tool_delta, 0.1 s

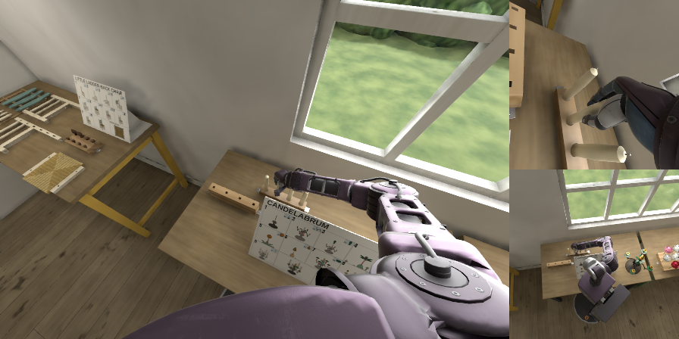R 107 711 409, 0 100 0, -35 0 94, 14, tips 13 24 105, 18 51 106, 4 49 105, -8 34 56, -18 33 50. Base. Camera 832, 0 82 57, 100 0 0

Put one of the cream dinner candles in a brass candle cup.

R500501482500500500486t500512497i499494498m500496498r500500500l500500500 B500500500
